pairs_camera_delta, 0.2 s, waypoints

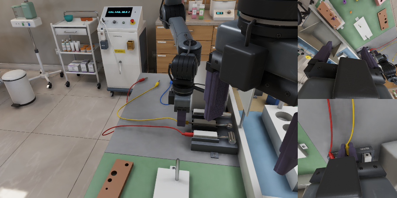R 115 78 764, 4 83 55, 17 -55 82, 13. L 117 39 261, 4 83 55, -51 -46 73, 94. Base. Camera 540, -4 -83 -55

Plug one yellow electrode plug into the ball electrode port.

R: position x=+16 y=+1 z=-4 rotation rx=+0.1 ry=+0.5 rz=-0.9 grip=-6 | L: position x=+1 y=+0 z=+0 | base forward=+0 left=+0 turn_left=+0.0
